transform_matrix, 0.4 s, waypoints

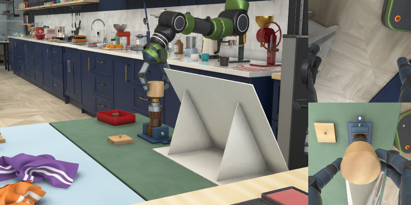R 589 -315 988, 0 0 -100, -95 31 0, 51, tips 0 -34 145, 12 33 146, -12 35 146. L 477 221 849, 0 0 -100, -100 0 0, 126, tips 0 75 145, 12 -74 147, -12 -74 147. Base. Camera 1747 592 1204, -77 -61 -18, -62 79 0
right matrix: -0.312 -0.950 0.001 0.589 -0.950 0.312 0.003 -0.315 -0.003 0.000 -1.000 0.988; gripper: 0.051; thumb: 0.000 -0.034 0.145; index: 0.012 0.033 0.146; middle: -0.012 0.035 0.146
left matrix: 0.000 -1.000 -0.002 0.477 -1.000 0.000 0.000 0.221 0.000 0.002 -1.000 0.849; gripper: 0.126; thumb: 0.000 0.075 0.145; index: 0.012 -0.074 0.147; middle: -0.012 -0.074 0.147
base: 0.000 0.000 0.000

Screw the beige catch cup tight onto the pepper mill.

right matrix: -0.312 -0.950 0.004 0.589 -0.950 0.312 0.001 -0.314 -0.002 -0.003 -1.000 0.980; gripper: 0.036; thumb: 0.000 -0.017 0.141; index: 0.012 0.020 0.144; middle: -0.012 0.021 0.144
left matrix: 0.000 -1.000 -0.001 0.477 -1.000 0.000 0.000 0.221 0.000 0.001 -1.000 0.849
